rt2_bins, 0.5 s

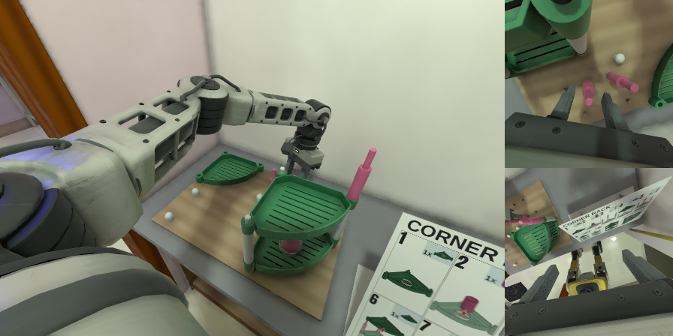R 389 -106 507, 0 0 -100, 0 -100 0, 110. L 542 259 121, -16 5 -99, 33 94 0, 46. Base. Head 40 39. Camera 105 55 551, 59 50 -64, 64 -76 0

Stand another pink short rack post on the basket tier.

0 128 128 128 128 128 128 0 128 128 100 128 128 128 149 128 128 128 128 128
